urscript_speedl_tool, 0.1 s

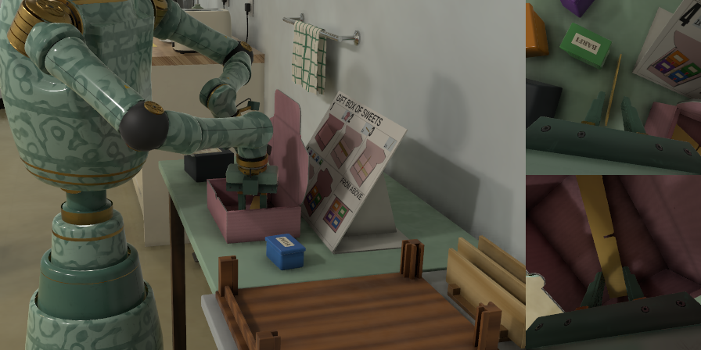R -14 596 1581, 2 99 14, 99 0 -11, 33. L -27 562 1868, 38 91 18, 42 0 -91, 30. Base. Camera 1412, 0 30 95, 100 -1 0

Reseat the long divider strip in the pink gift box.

speedl(in_tool([0.016, -0.012, -0.110, -0.01, 0.00, 0.05]), a=5) # right
rq_move(202) # right
speedl(in_tool([0.000, 0.000, 0.000, 0.00, 0.00, 0.00]), a=5) # left
rq_move(185) # left
set_base([0.000, 0.000, 0.00])
